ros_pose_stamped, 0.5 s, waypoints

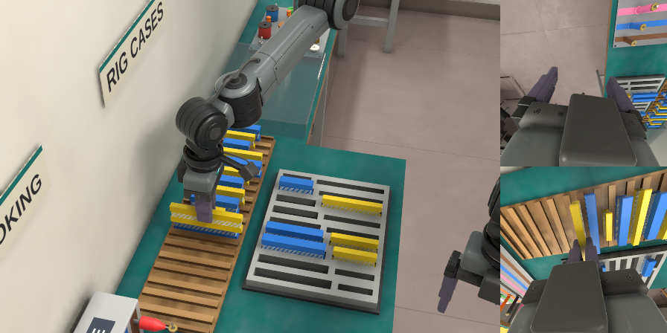R 340 -299 88, 0 0 -100, -96 -27 0, 11. L 449 209 228, 0 0 -100, 0 -100 0, 94. Base. Camera 1081 186 953, -67 -36 -65, -48 88 1
right_pose: {position: {x: 0.3400, y: -0.2992, z: 0.0876}, orientation: {x: -0.796, y: 0.606, z: 0.000, w: 0.000}}
right_gripper: {position: 0.0110}
left_pose: {position: {x: 0.4490, y: 0.2086, z: 0.2281}, orientation: {x: 1.000, y: 0.000, z: 0.000, w: 0.000}}
left_gripper: {position: 0.0940}
base: {forward: 0.0000, left: 0.0000, turn_left: 0.000}

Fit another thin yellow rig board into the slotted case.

right_pose: {position: {x: 0.1812, y: -0.1866, z: 0.0933}, orientation: {x: -0.796, y: 0.606, z: 0.000, w: 0.000}}
right_gripper: {position: 0.0001}
left_pose: {position: {x: 0.4485, y: 0.2088, z: 0.2280}, orientation: {x: 1.000, y: 0.000, z: 0.000, w: 0.000}}
base: {forward: 0.0002, left: -0.0001, turn_left: 0.000}
